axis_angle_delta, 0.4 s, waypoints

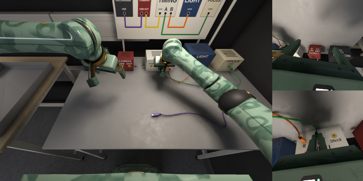R 663 -152 54, 53 -2 -85, 1 100 -2, 11. L 495 112 158, 41 -10 -90, 26 97 1, 110. Base. Head 0 52. Camera 162 0 463, 61 0 -79, 0 -100 0

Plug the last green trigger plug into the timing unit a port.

right position: 1.3 -0.1 0.1; rotation: 0.09 -0.99 -0.05 0.5; gripper: 0.0
left position: 0.1 0.0 0.0
base: 0.0 0.0 0.0
